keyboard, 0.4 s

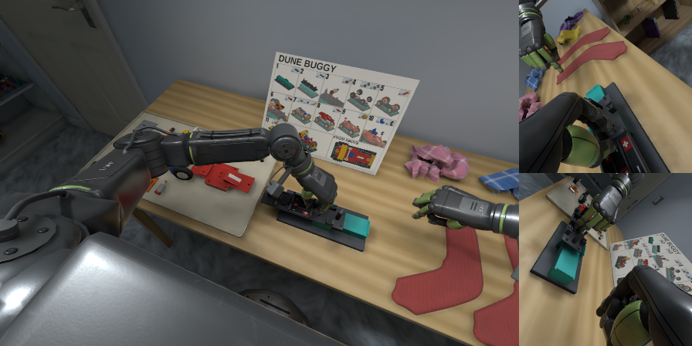R 395 521 236, -12 95 29, -80 -27 54, 0, tips 21 45 80, 17 48 125, 6 43 75, -10 40 66, -22 39 60. L 144 547 274, 1 100 1, -92 0 40, 0, tips 15 -39 124, 23 -54 125, 7 -53 125, -10 -43 56, -22 -42 51. Base. Head 22 55. Camera 625, 0 82 58, 100 0 0

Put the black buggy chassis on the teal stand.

R> d1 L> d59 f7 s8 e1
